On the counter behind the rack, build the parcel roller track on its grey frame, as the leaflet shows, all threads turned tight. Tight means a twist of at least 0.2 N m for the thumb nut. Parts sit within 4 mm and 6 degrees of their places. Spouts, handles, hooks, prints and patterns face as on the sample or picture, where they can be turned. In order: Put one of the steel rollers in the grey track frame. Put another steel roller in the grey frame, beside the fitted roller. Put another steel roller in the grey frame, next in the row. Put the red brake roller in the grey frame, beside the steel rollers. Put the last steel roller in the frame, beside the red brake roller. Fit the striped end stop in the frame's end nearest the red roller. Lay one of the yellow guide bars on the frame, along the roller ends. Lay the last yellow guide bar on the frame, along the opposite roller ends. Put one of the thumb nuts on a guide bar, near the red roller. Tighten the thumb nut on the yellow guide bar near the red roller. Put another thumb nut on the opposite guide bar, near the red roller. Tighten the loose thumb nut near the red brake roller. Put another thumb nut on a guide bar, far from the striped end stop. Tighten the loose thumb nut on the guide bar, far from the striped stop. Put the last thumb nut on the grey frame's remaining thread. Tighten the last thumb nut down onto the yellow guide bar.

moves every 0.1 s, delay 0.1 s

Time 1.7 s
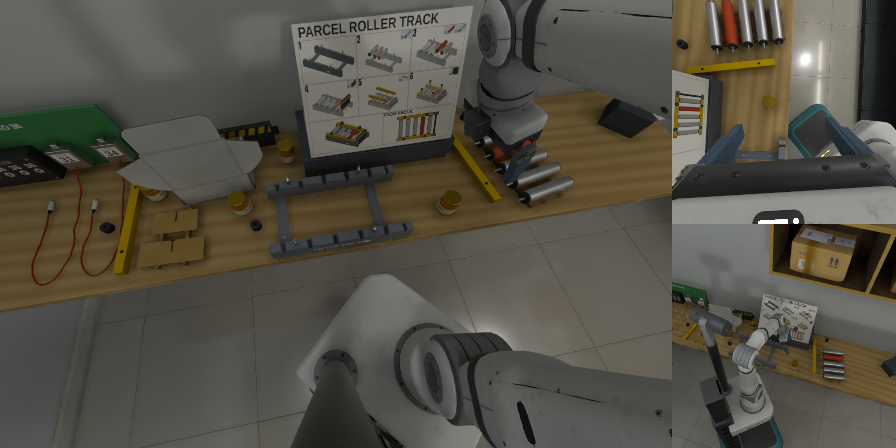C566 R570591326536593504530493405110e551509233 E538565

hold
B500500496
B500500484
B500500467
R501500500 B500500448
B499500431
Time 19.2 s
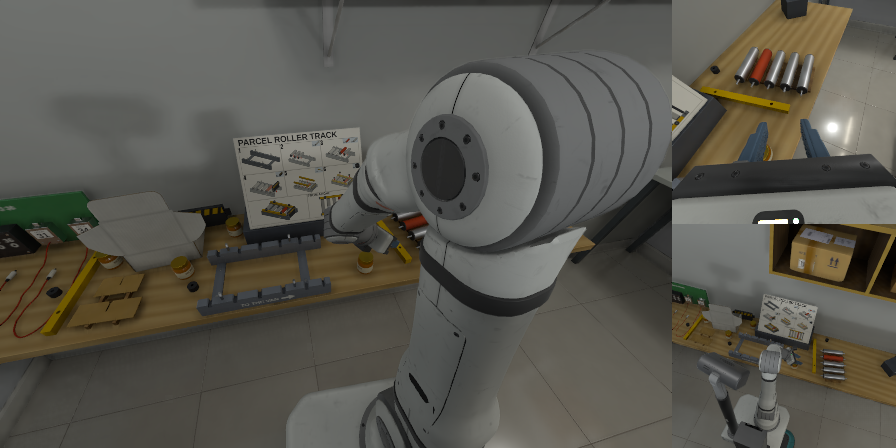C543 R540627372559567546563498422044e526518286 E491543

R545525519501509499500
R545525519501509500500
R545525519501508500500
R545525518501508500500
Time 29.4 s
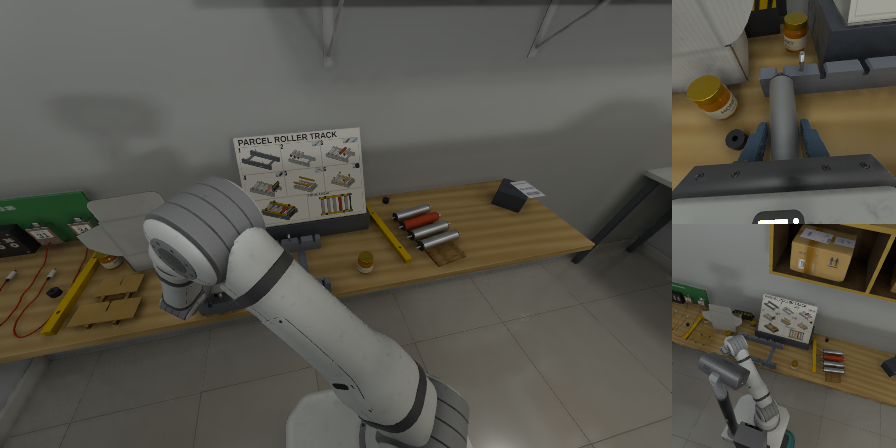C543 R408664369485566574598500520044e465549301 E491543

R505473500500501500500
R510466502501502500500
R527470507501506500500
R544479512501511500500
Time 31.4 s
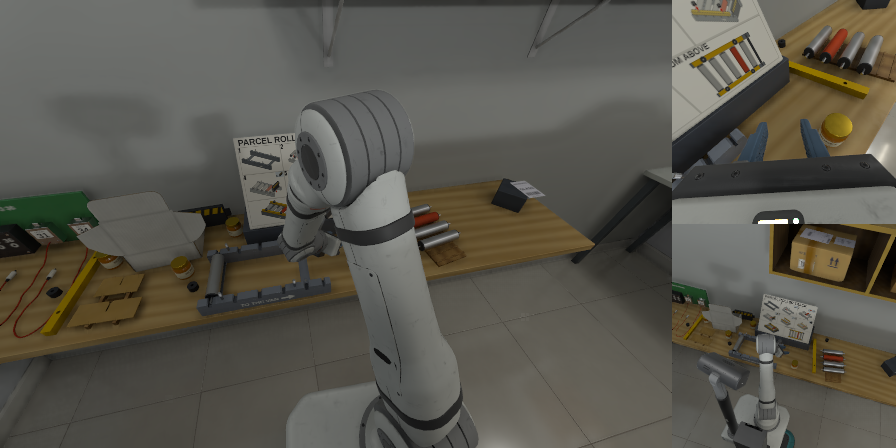C543 R506645391544561566583500444044e505529310 E491543

R554505510499512501500
R554505509499513501500
R553505509500513500500
R553505509500512500500
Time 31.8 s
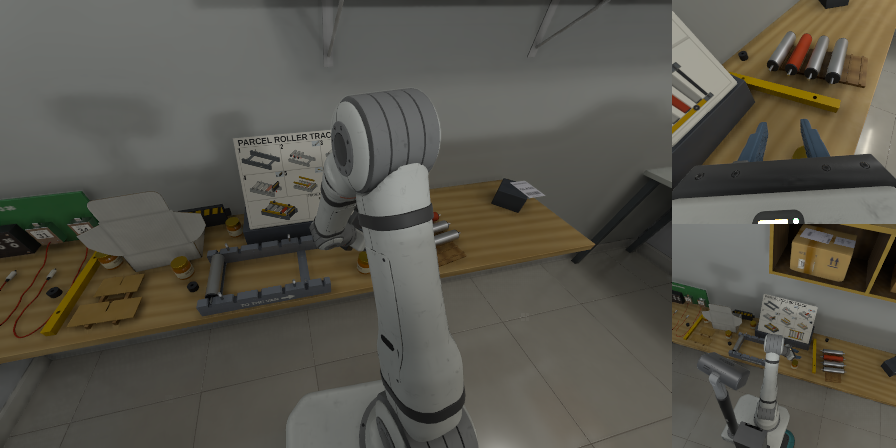C543 R530647395555563555571500429044e513530316 E491543

R553506509499512501500
R554506508499512501500
R553506508499512501500
R552506508500512501500
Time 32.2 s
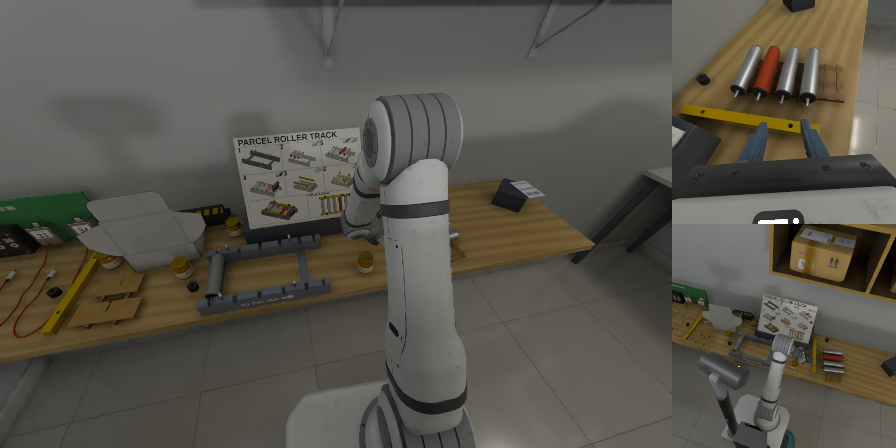C543 R550650398562564545559500419044e522533322 E491543

R550506507500511500500
R546506506499510500500
R536504505500508500500
R526503504500506500500
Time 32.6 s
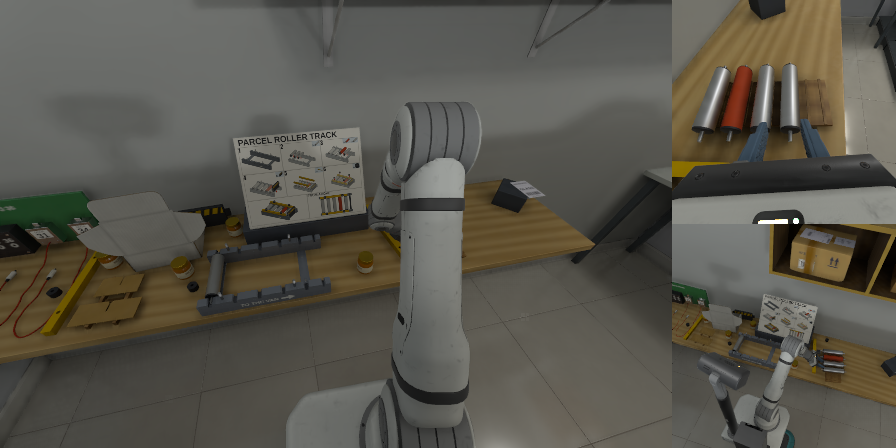C543 R574653402568565532543500410044e532537329 E491543

R515501502500504500500
R507501501
R503500500500501500500
hold
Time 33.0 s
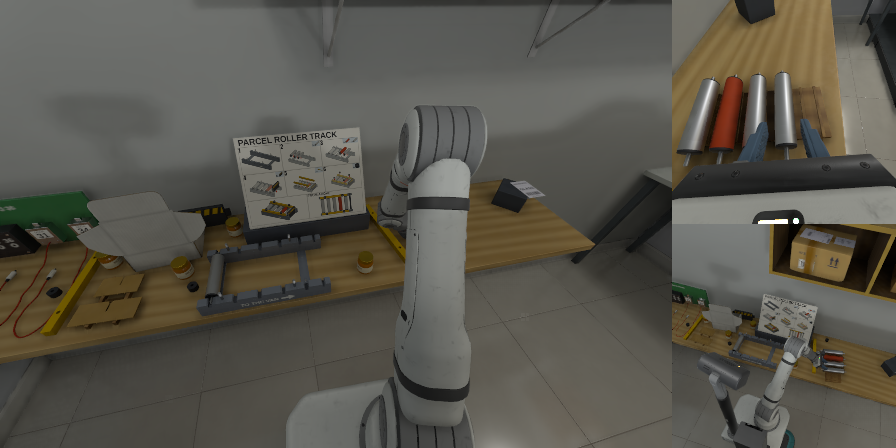C543 R580654402570566529538500408044e536539331 E491543

hold
hold
R504504502
R510509504
R516515507
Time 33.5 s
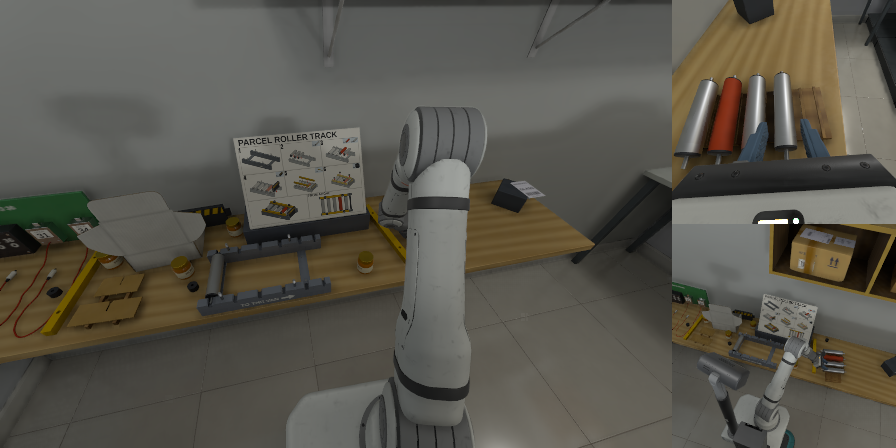C543 R582655403570566528538500407044e536539332 E491543

R519519509
R521520509
R520519508
R516515506
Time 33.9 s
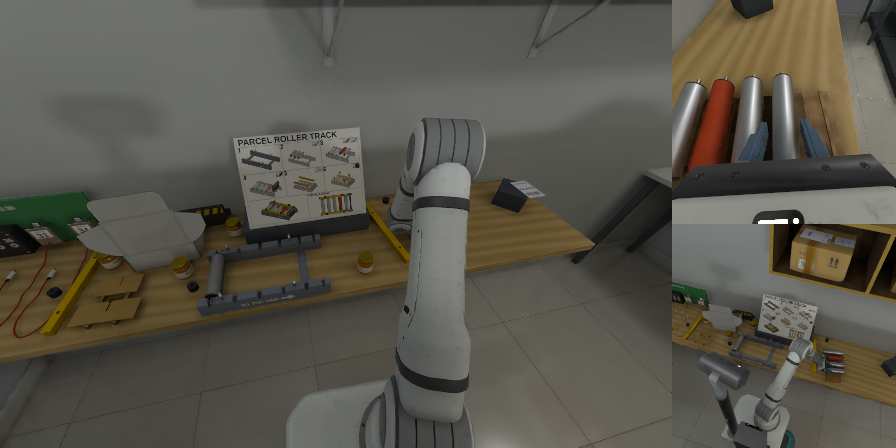C543 R590663406570566528538500407044e541545338 E491543

R511510504
R507506503
R504504502
hold
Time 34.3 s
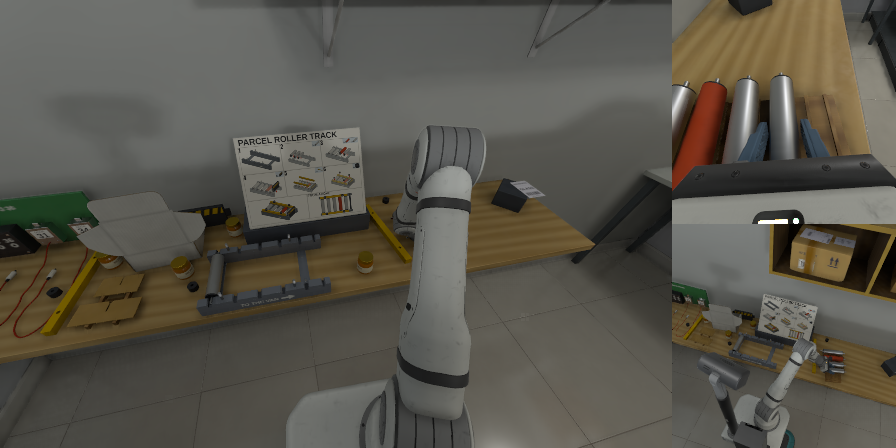C543 R595668408570566528538500407044e544550342 E491543

hold
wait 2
R500500500500501501460
R500500500500501501460
R500499500500500500460
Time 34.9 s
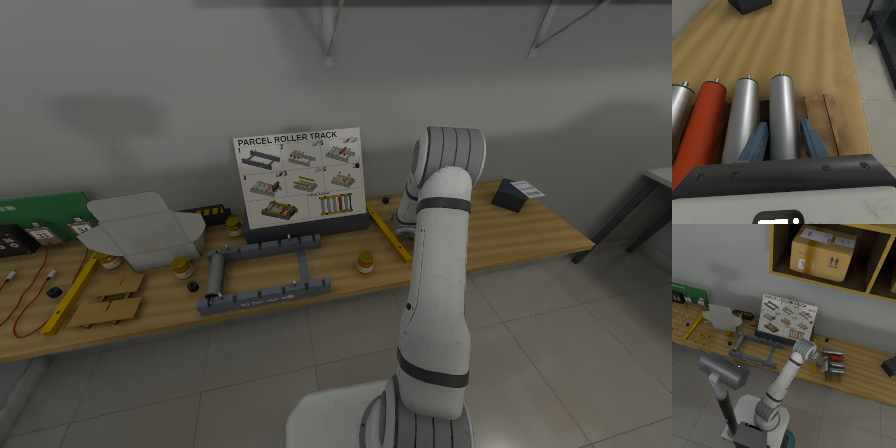C543 R595668409570566528537500407044e545550342 E491543

R500499500500500500460
R500499500500500500500
hold
hold
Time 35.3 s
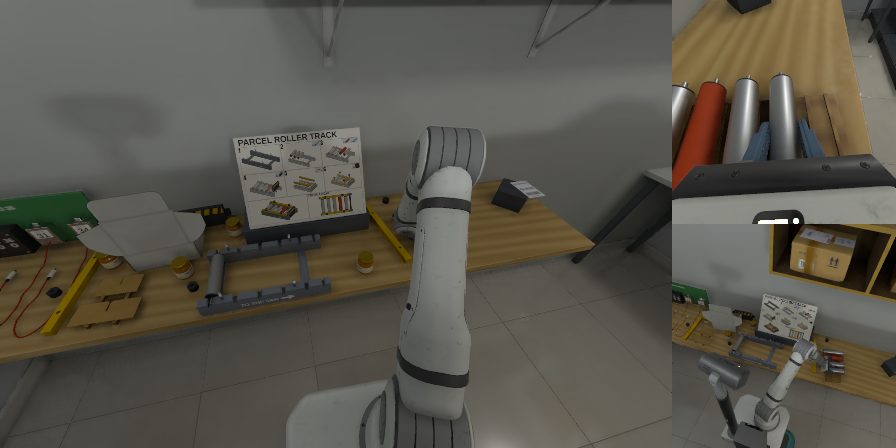C543 R595668409569566528537500407037e545550342 E491543

hold
R500493499
R499484499
R496473498500499500500
R489466497500497500500
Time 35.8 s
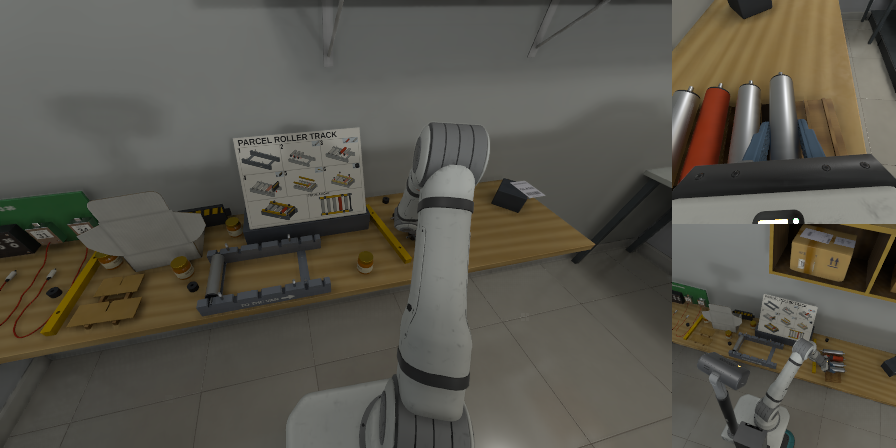C543 R595663408569566528538500407037e544548340 E491543

R474469495500494499500
R459477492500490499500
R451484490500488500500
R449488490500488500500
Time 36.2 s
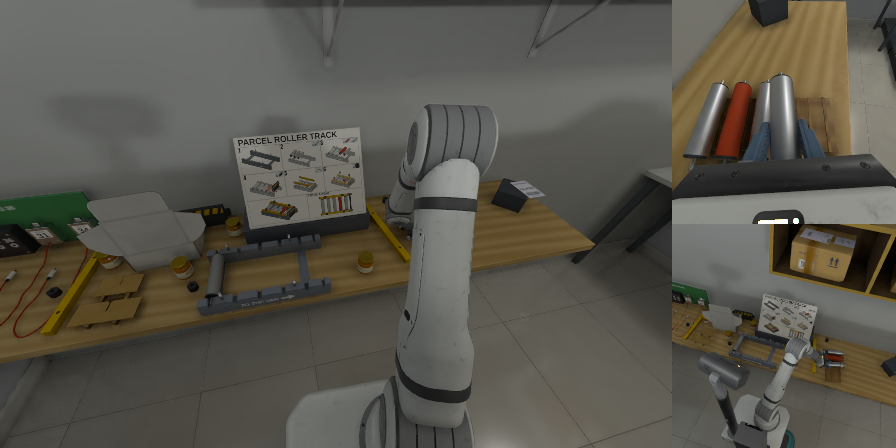C543 R581651406566566536548500412037e538538330 E491543

R448491490499488500500
R447492491499488500500
R447492491500488501500
R447493491500488501500
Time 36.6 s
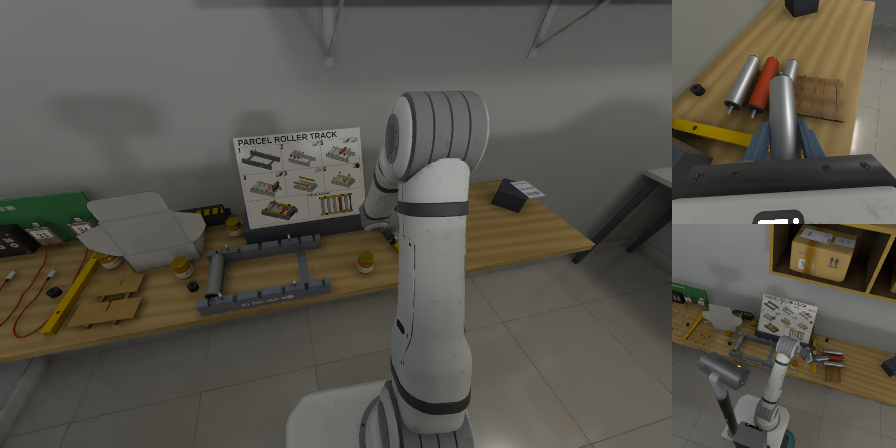C543 R558647402559566547563499423037e529532322 E491543

R447494490500488500500
R447495490500487500500
R447495490500487501500
R447495489500488501500
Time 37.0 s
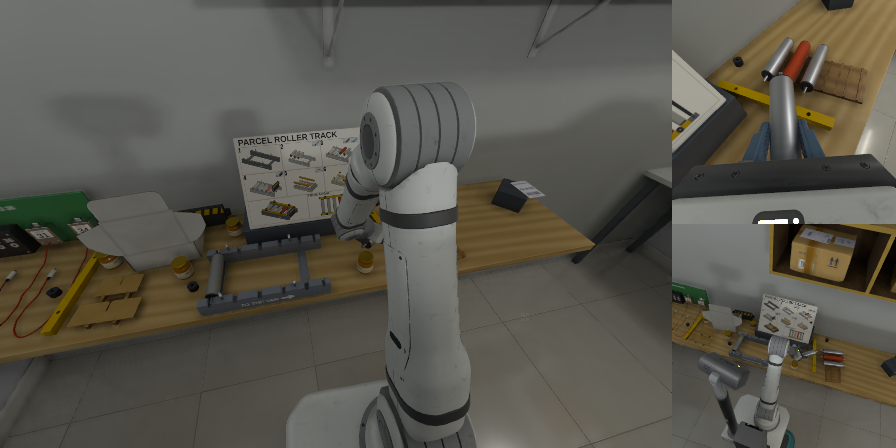C543 R538645398550566556575499434037e521528314 E491543

R447495489500488500500
R447495489500487500500
R447496489500487501500
R447496489500487501500
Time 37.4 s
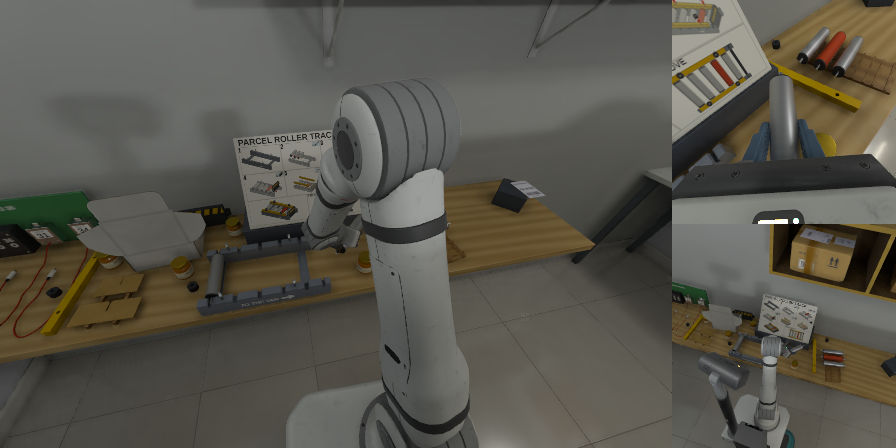C543 R511642393537566566587500451037e514526308 E491543

R446496488500487500500
R446496488500487500500
R447497488500488500500
R447498488500488501500
